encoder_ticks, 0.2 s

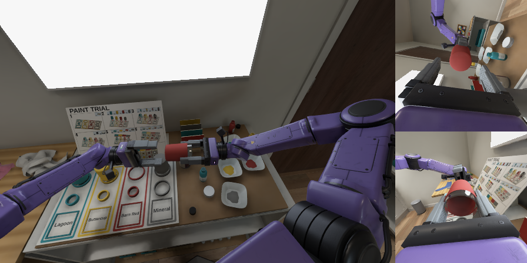R joints 139 67 6 125 69 -50 33, 453 -158 231, 43 90 0, 90 -43 0, 63. L joints 86 22 70 69 37 -83 1, 494 -67 230, -43 -90 0, 0 0 -100, 92. Torso joints 766. Base. Camera 122 -38 684, 63 -34 -70, -47 -88 0
3629,2813,2122,3467,2838,1482,2429,63,3030,2297,2839,2833,2467,1105,2055,92,766,0,0,2048

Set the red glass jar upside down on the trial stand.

3629,2813,2121,3467,2838,1481,2429,53,3031,2291,2839,2844,2463,1125,2046,92,766,0,0,2048
